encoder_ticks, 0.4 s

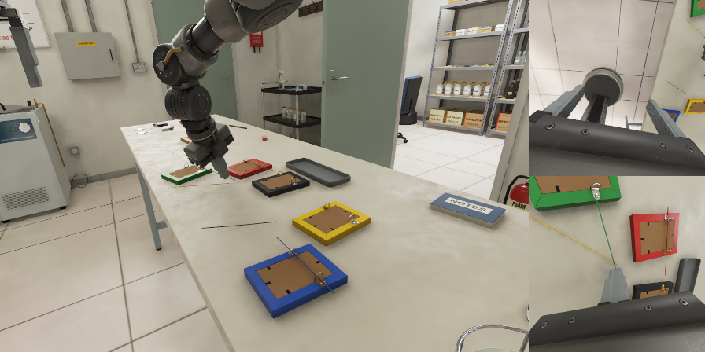R joints 86 38 -112 77 -66 -22 -77, 623 -434 38, 25 -32 -91, 40 -82 40, 0. L joints 136 -17 -124 91 -39 42 -155, 448 -90 294, 0 0 -100, 0 -100 0, 110. Torso joints 796. Camera -53 -299 293, 87 -32 -37, -36 -93 -6
3031,2482,770,2922,1294,1803,1172,0,3592,1854,639,3085,1606,2529,281,110,796

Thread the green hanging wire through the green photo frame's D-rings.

3016,2429,765,2820,1292,1837,1142,1,3592,1855,639,3085,1607,2529,281,110,796
